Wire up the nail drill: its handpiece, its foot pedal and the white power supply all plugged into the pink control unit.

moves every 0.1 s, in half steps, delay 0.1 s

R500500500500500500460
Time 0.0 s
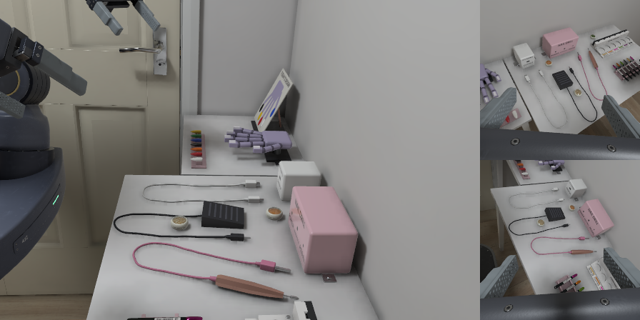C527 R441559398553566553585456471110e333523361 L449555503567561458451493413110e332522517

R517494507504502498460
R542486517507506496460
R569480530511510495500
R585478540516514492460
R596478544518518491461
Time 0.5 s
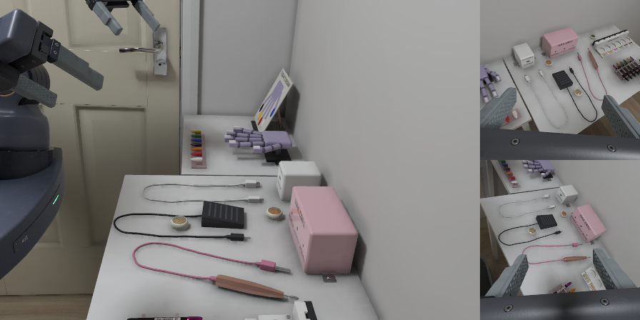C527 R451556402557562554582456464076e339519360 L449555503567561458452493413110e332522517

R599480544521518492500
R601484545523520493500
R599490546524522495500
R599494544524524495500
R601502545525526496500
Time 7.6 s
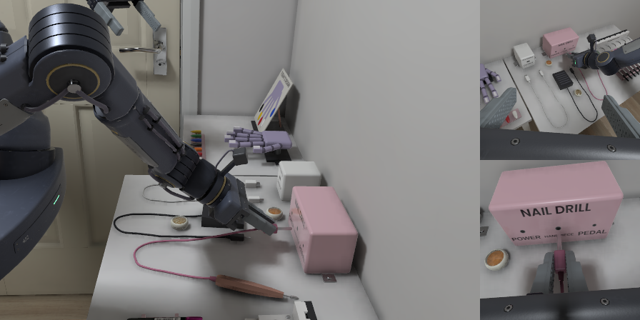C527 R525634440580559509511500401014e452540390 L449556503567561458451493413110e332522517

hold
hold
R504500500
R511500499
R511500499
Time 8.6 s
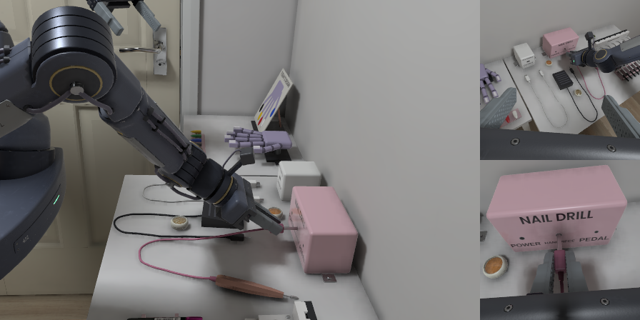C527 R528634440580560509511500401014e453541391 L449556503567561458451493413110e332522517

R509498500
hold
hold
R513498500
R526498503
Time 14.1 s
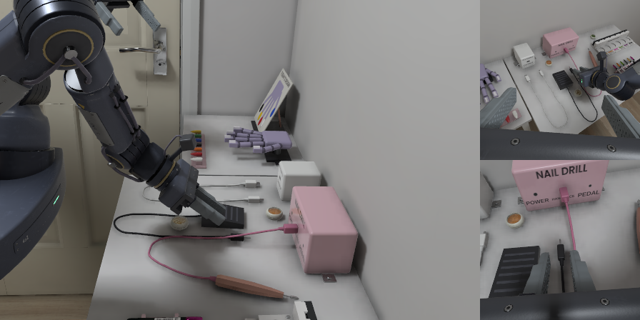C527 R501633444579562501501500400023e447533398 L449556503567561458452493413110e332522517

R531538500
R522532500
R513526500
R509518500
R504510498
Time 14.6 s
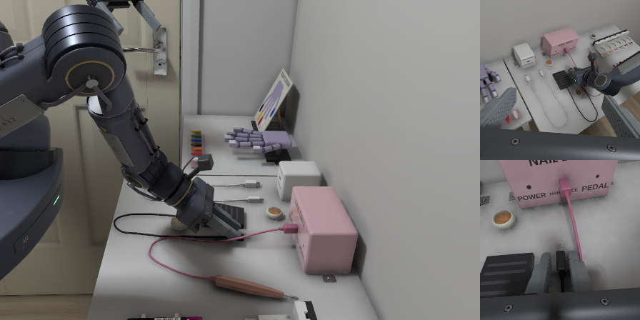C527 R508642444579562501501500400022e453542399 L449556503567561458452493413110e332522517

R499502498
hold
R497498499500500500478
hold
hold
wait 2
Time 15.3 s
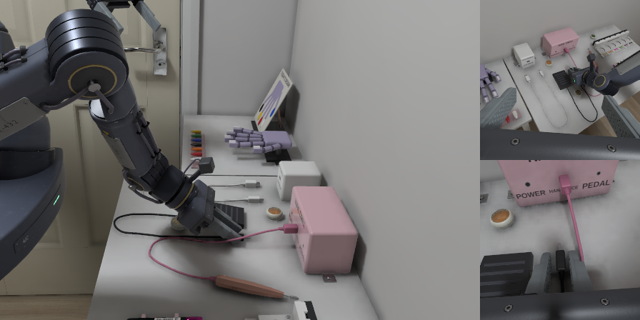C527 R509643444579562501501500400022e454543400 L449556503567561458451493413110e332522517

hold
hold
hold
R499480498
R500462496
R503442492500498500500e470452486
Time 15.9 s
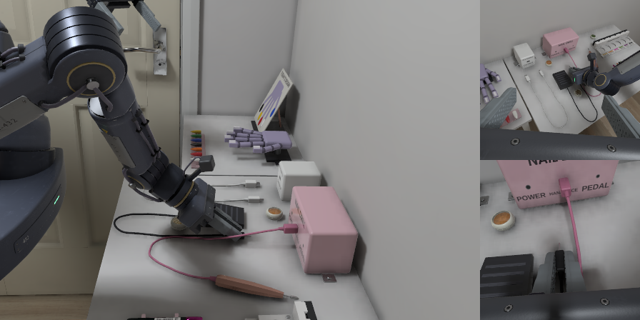C527 R509641444579561501501500400011e453542399 L449556503567561458451493413110e332522517

R507434483500496500500
R522436460500494500500
R538452438500492500500
R552478429500490500500
R558502433500492500500
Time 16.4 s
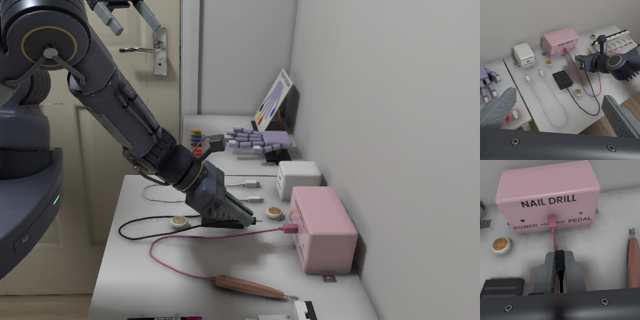C527 R515627435579562505506500400011e445531390 L449556503567561458451493413110e332522517

R559518452500494500500
R555526472499494498500
R544524489
R530518498
R514508502
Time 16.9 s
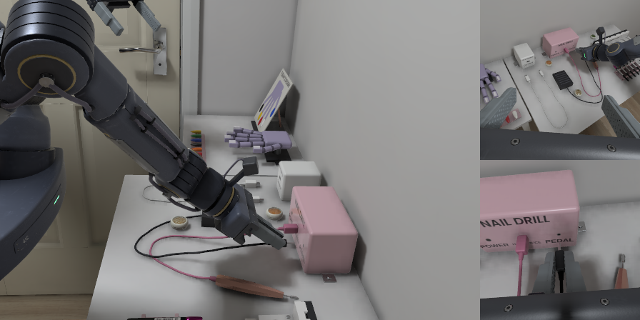C527 R529632426578561508511499401011e449536382 L449556503567561458452493413110e332522517

R504502500
hold
hold
R503498501503500501500
R507498501
R509498500
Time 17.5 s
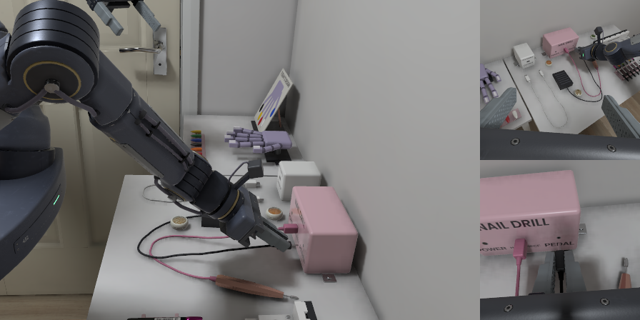C527 R530633426578561508511500401011e450538383 L449556503567561458451493413110e332522517

R509498500
R507498501
R507498501
R510498502
R512498501
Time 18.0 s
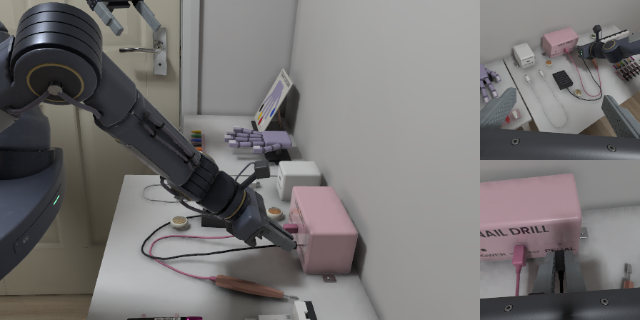C527 R533633427578562509511501401011e451539384 L449556503567561458451493413110e332522517

R507496501
hold
hold
R514496502
R526496503
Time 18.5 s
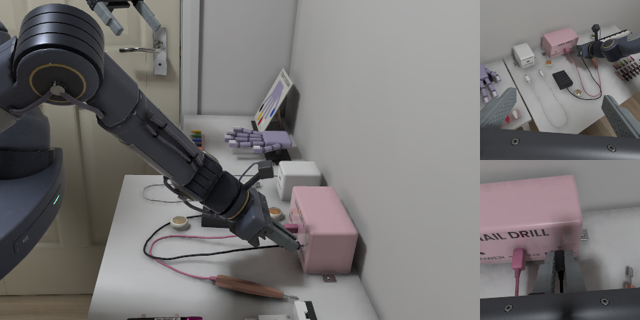C527 R534633427578562509511501401011e451539384 L449556503567561458451493413110e332522517

R529496503
R530496503
R528496502
hold
hold
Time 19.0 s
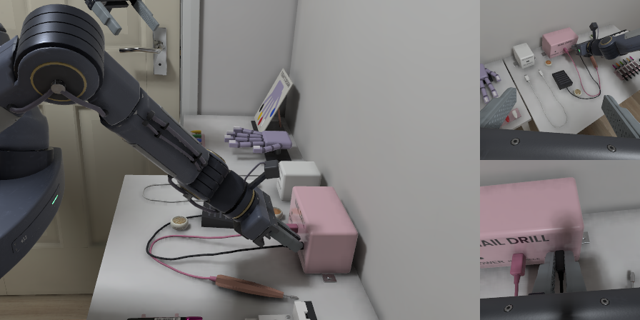C527 R536633427577563509511501401011e452540386 L448555503567561458451493413110e332522517

R516496501
R504496500
R500496500
R496496500
R496496500
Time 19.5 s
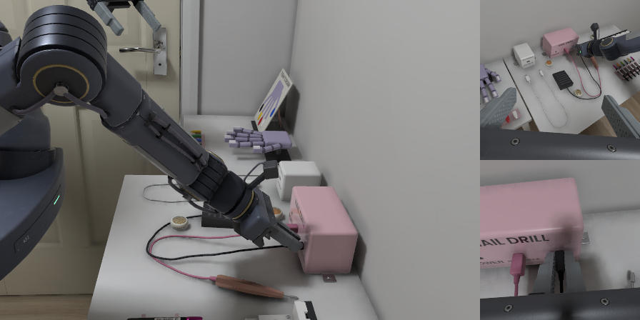C527 R536633427578562509511500401011e452540385 L449556503567561458452493413110e332522517

hold
hold
R496496500500500500514
hold
hold
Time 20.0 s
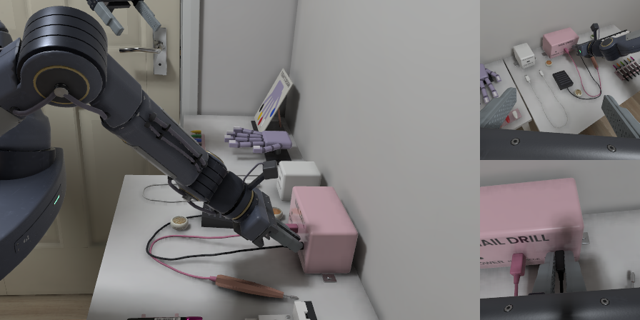C527 R536633427578562509511500401012e452540385 L449556503567561458452493413110e332522517

hold
hold
hold
R489486501
R474466506
R455450522e467452514 L497498499
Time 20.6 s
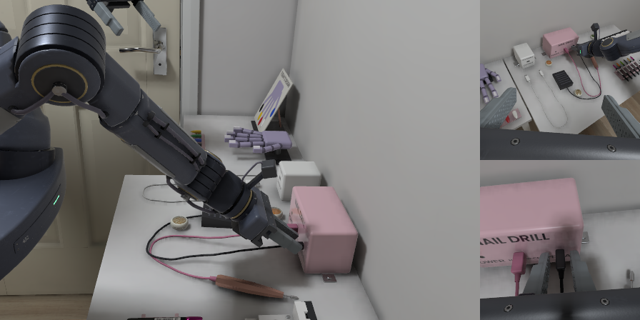C527 R535633427578562509511500401025e451539385 L449556503567561458451493413110e332522517

R445448546
R443456569499502498500
R447470585
R449482595
R452492596500502500500
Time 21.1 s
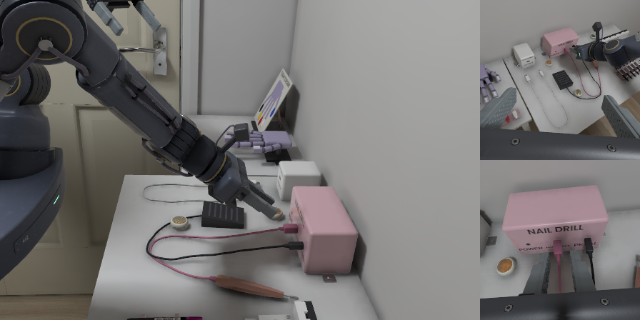C527 R524622438579561508510500401025e444529393 L449556503567561458451493413110e332522517

R454500595
R455510597
R457516593
R456522591
R460524581501502497500
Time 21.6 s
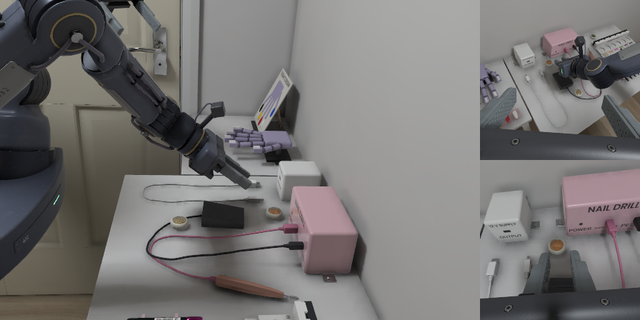C527 R511622466579561507509500400025e444531410 L449556503567561458452493413110e332522517

R469522563
R479516542
R490506516
hold
hold
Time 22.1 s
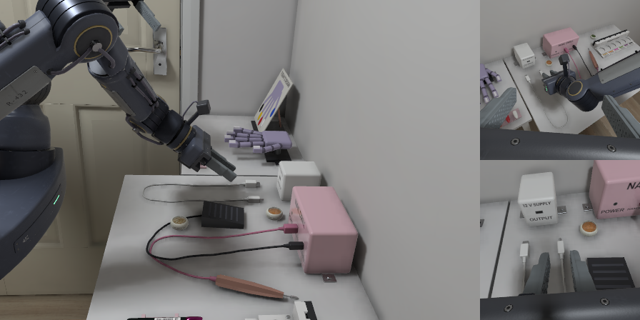C527 R504627481579561507508500400025e444537422 L449556503567561458451493413110e332522517

hold
hold
R518514500500498500500
R536530500
R545540500499496503500
R539536503
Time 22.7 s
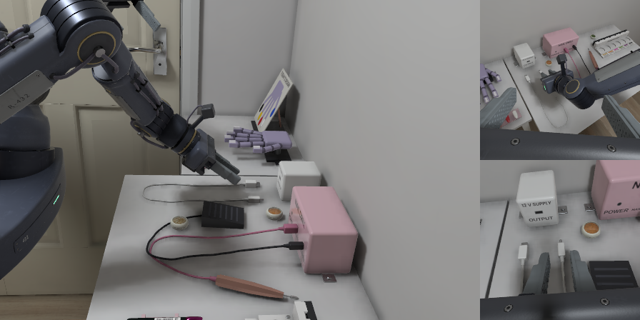C527 R508631481579561507509500400025e446540423 L449556503567561458451493413110e332522517

R531532500500498500500
R525530501
R520528499
R513524500500498500500
R508518498
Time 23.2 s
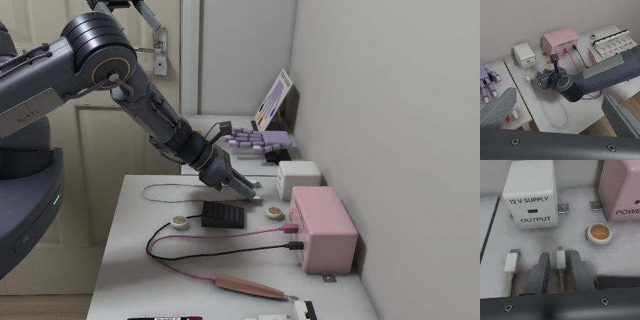C527 R516640481578561508511500401025e450549424 L449556503567561458452493413110e332522517

R504512500
R502504499
hold
R499498498502500499475
hold
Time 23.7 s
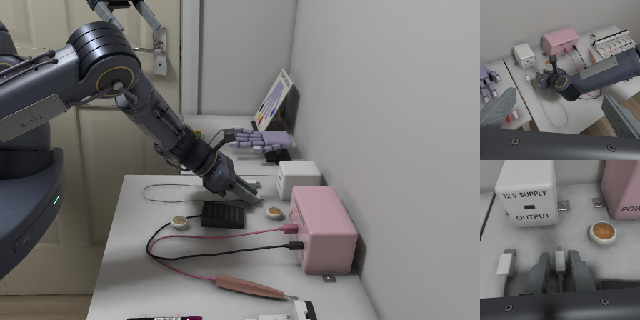C527 R518643482578562509512500401025e451551425 L449556503567561458451493413110e332522517

R496500497500500500500
R496498497
hold
hold
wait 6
R498478496
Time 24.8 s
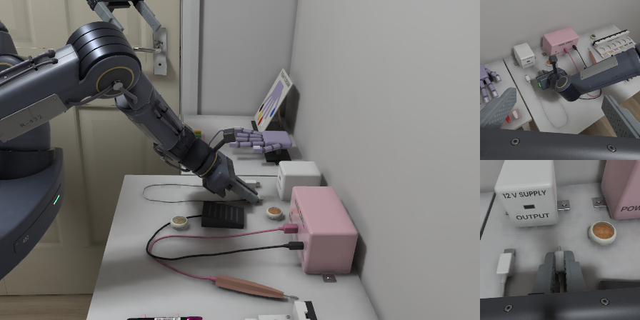C527 R518643482578561509512500401012e451551425 L449556503567561458451493413110e332522517

R497458495
R497440486
R498434470e482446469
R499438440
R501454417500502500500
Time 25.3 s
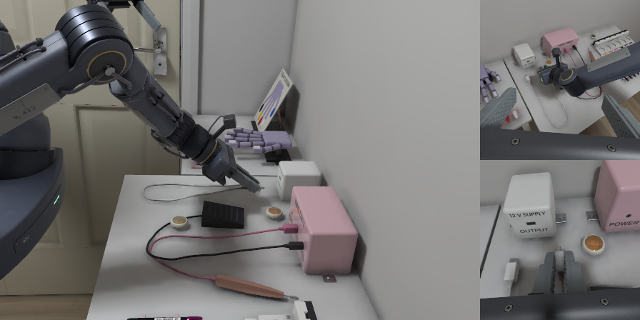C527 R518632479578561509512500401012e449543420 L449556503567561458451493413110e332522517

R508480400
R518502402
R531520424
R542526450
R539526476
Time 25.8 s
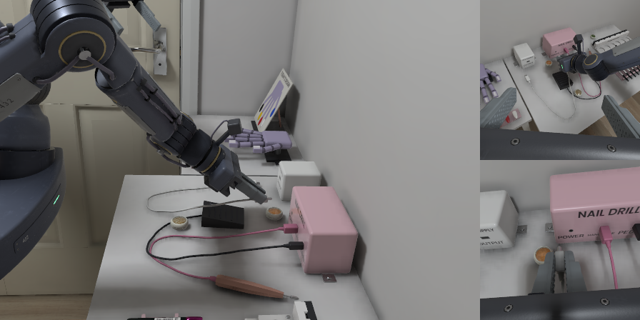C527 R522629457578561509511500401012e448536405 L449556503567561458451493413110e332522517

R531518491
R515510499
hold
hold
hold
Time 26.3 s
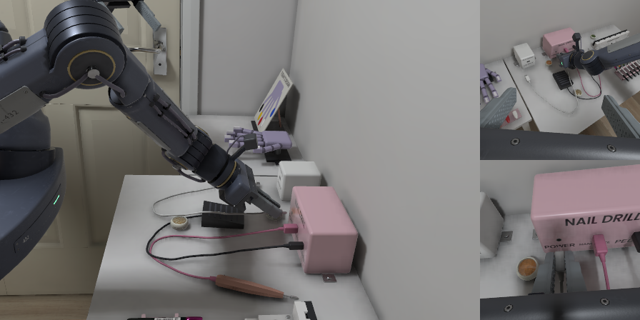C527 R528633454578561508511500401012e452541404 L449556503567561458451493413110e332522517

R504498500
R509498500
R512498501
R509498500
R509498500502500499500
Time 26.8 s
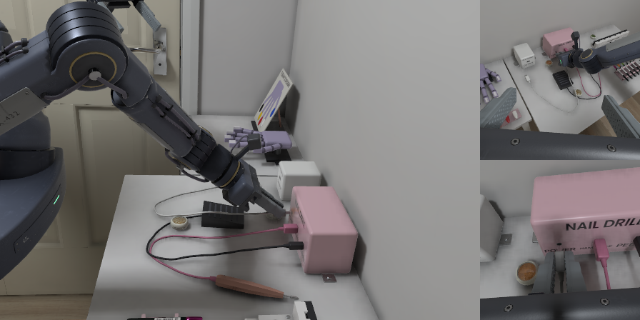C527 R531633454578561508511500401012e452541404 L449556503567561458451493413110e332522517

R509498500
R509496500
R512496501
hold
hold
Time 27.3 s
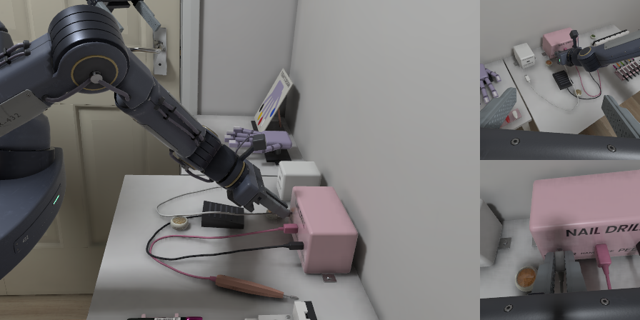C527 R533633454578562509511500401012e453542405 L449555503567561458451493413110e332522517

hold
R514496502
R523496502
R526496503
R525496501501500497500
R526496503
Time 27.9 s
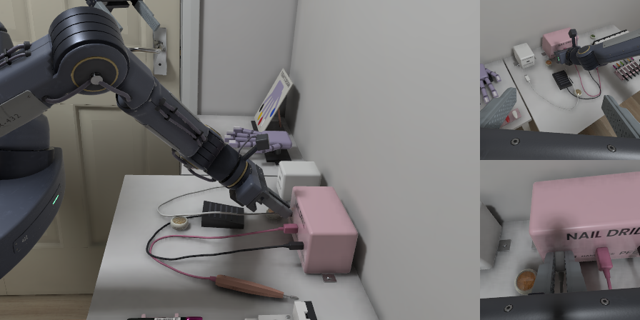C527 R534633454578562508511500401012e453543405 L449555503567561458451493413110e332522517

hold
hold
R516496501
R504496500
R499496498
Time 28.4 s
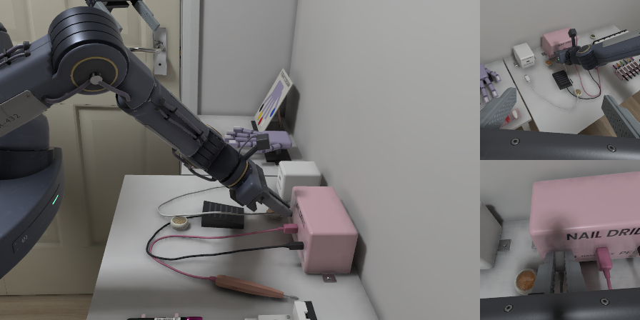C527 R534633454578563508511500401012e453543405 L449555503567561458451493413110e332522517

R496496500
R496496500
hold
hold
R496496500500500500514
hold
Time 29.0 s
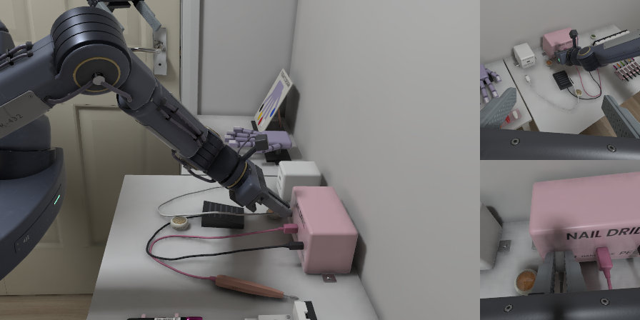C527 R534633454578561508510500401012e453543405 L449556503567561458451493413110e332522517

hold
hold
hold
hold
R488486499
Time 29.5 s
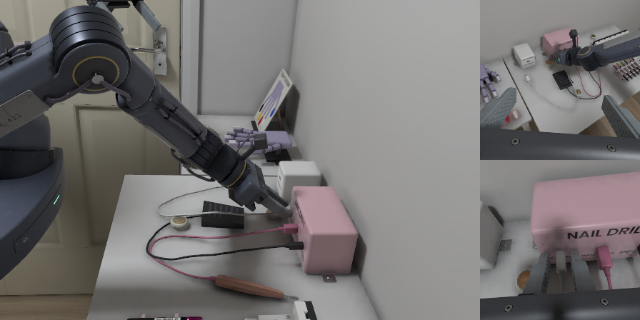C527 R533633455578562508510500401026e453543405 L449555503567561458451493413110e332522517

R472466503
R454448521
R440444546
R438454567499500498503
R439470584
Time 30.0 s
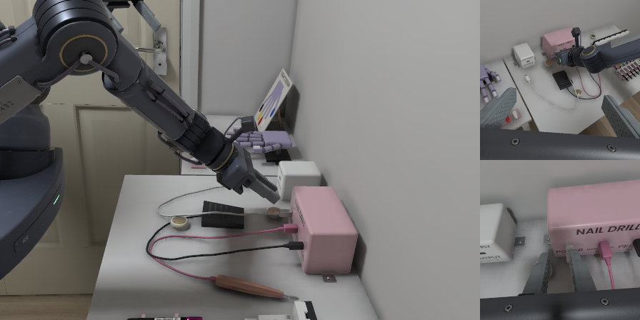C527 R525624459578561509511500401026e448535406 L449556503567561458451493413110e332522517

R441488592e480500566
R444500598e483510573
R446510597501498497500
R447522591
R454528577
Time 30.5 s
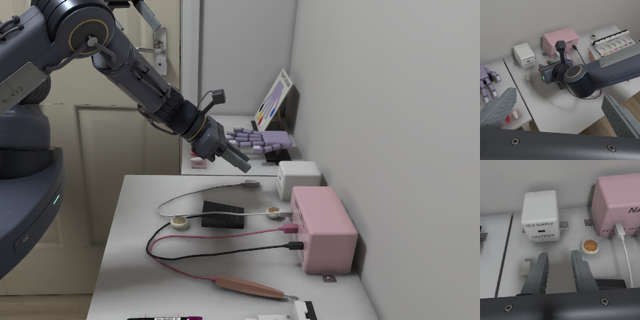C527 R510622483579561509511500401029e443536422 L449556503567561458452493413110e332522517

R463526564
R475518539
R488508517
hold
hold
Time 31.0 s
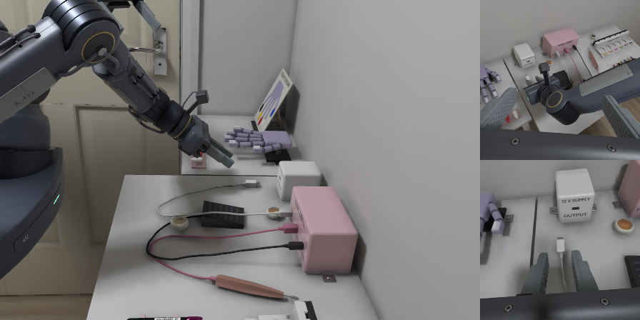C527 R502628498579560509511500401029e441542434 L449556503567561458451493413110e332522517

hold
R518512500
R537528502
R544538503500502500500
R539536503
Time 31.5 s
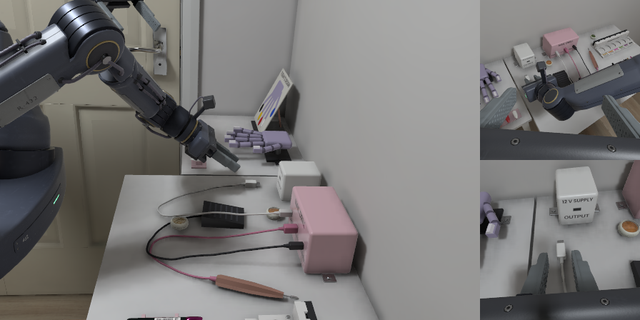C527 R506631498579560509511500401029e443545434 L449556503567561458451493413110e332522517

R532534502
R528530502
R521526501
R513524500
R506518499
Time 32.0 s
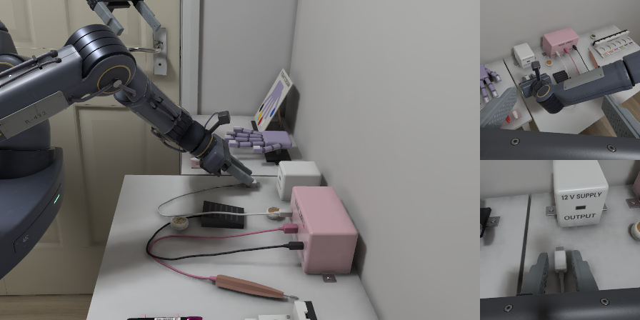C527 R515640499579560508510500401029e446555437 L449556503567561458452493413110e332522517

R504512500
R502504499
hold
hold
R499498498500500500471
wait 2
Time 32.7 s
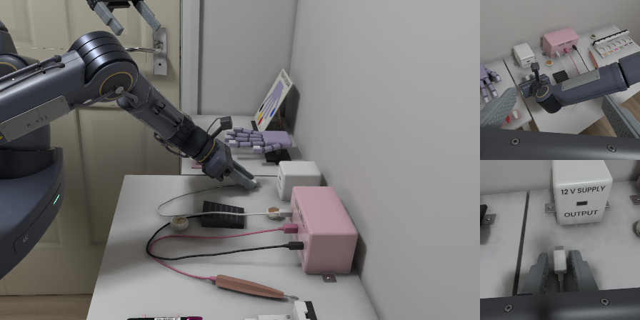C527 R516643499579560509511500401029e447558438 L449556503567561458451493413110e332522517

R497498499
hold
hold
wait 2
R498484496
R500468496
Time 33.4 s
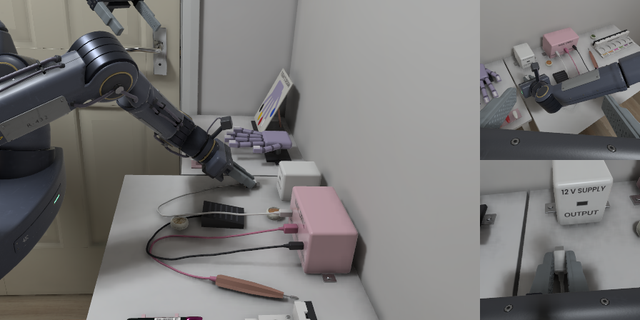C527 R516643499579560509511500401015e447558438 L449556503567561458451493413110e332522517

R504452487
R509450478
R519464466
R527486460
R531498469
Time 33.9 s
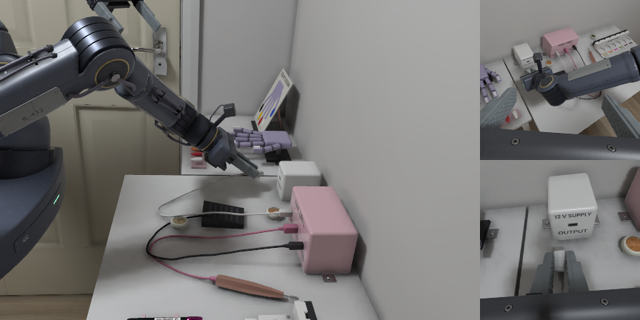C527 R518633495579560509511500401015e447551432 L449556503567561458451493413110e332522517

R526500485
R513498495
R505498497
R499498498
hold
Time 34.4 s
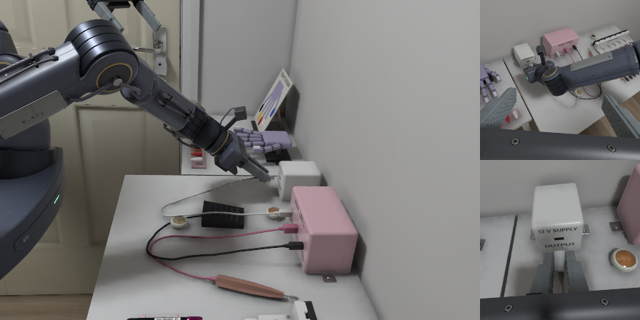C527 R524633491579560508511500401015e449551430 L449556503567561458451493413110e332522517

R499498498
R506498499
R512498501
R513498500
R511498499
R509498500
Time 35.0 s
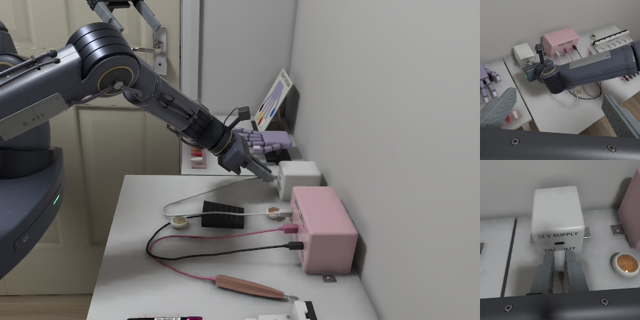C527 R526633491579560508511500401015e450553430 L449556503567561458451493413110e332522517

R509498500
R511496499
R513496498
R511496499
R509498500501500497500
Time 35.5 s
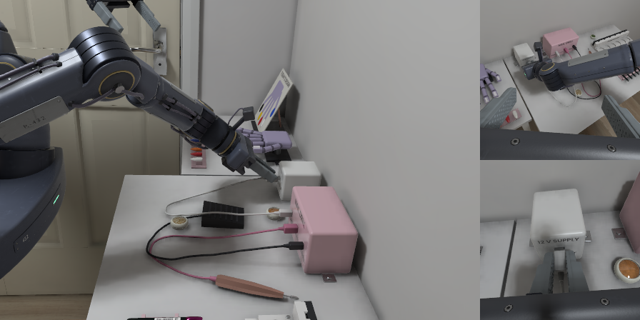C527 R528633492579561508511500401015e450554430 L449555503567561458451493413110e332522517

hold
hold
R516496501
R525496501
R528498502
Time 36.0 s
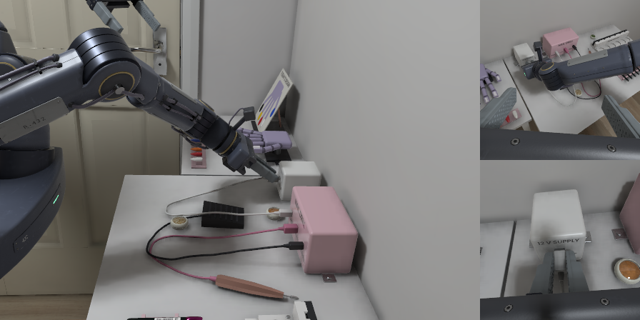C527 R529633492579561508510500401015e450555430 L449555503567561458451493413110e332522517

R525496501
hold
R527496500
hold
hold
R515496499
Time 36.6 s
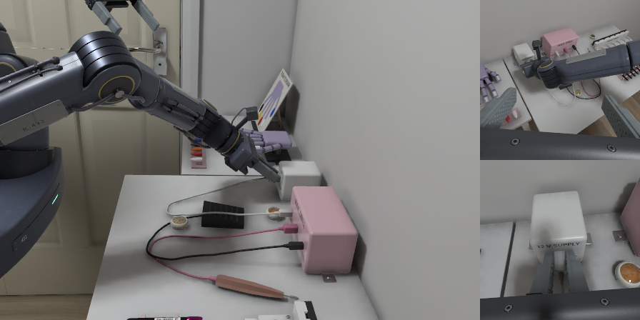C527 R530633492579561508511500401015e451556430 L448555503567561458451493413110e332522517

R506496499
R499496498
R496496497
R495496498
hold
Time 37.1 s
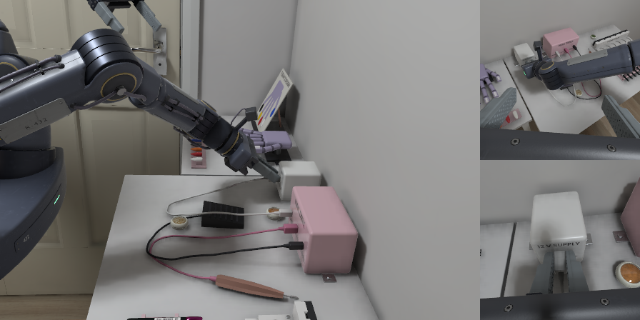C527 R530634492579560509511500401015e451555430 L449556503567561458451493413110e332522517

hold
R495496498500500500514
hold
R495496498
hold
R497498499
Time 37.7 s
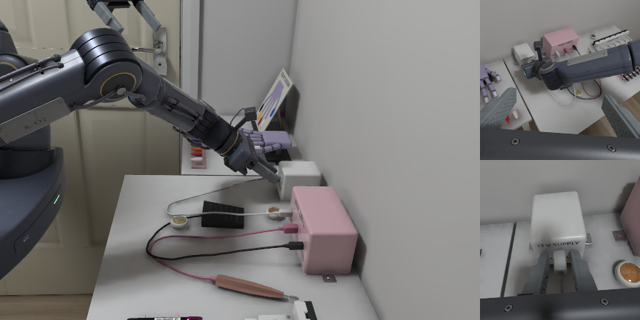C527 R529633492579560509511500401027e451555430 L449556503567561458451493413110e332522517

hold
R489488496
R476466492
R458444483e478440482
R444434472
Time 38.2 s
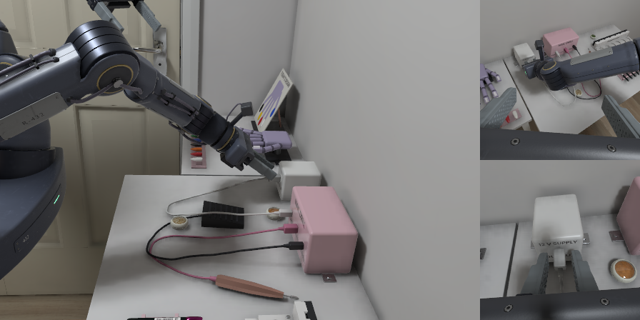C527 R526629491580560509511500401029e450552429 L449556503567561458451493413110e332522517

R436430463500500500537
R436434458
R442446460
R451456464
R464470473
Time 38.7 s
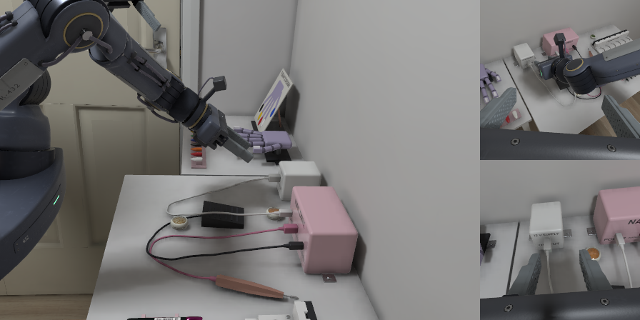C527 R511613482580560509511500401056e441533419 L449556503567561458451493413110e332522517

hold
R496496496
hold
hold
hold
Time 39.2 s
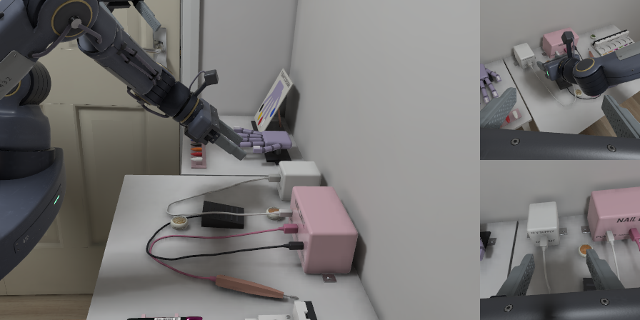C527 R508611480579560509511500401066e439528416 L449556503567561458451493413110e332522517

hold
hold
hold
hold
hold
